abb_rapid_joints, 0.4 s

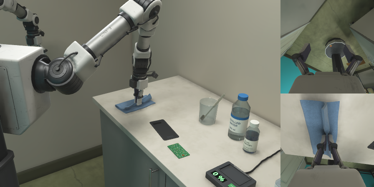R joints 136 35 113 -52 -25 61, 483 -397 29, 5 7 -100, -61 -78 -9, 5. L joints 124 0 68 0 -56 0, 680 248 131, 0 0 -100, 0 -100 0, 96. Torso joints 651. Camera -740 -697 679, 88 21 -43, 23 -97 0
T_ROB_R: MoveAbsJ [136.0,35.2,113.1,-52.1,-25.1,60.8], vmax, fine, tool0;
T_ROB_R: g_MoveTo 4.8;
T_ROB_L: MoveAbsJ [124.2,0.0,67.6,-0.1,-56.4,0.1], vmax, fine, tool0;
T_ROB_L: g_MoveTo 96.0;
Set_torso [650.8];

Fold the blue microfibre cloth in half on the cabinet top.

T_ROB_R: g_MoveTo 13.9;
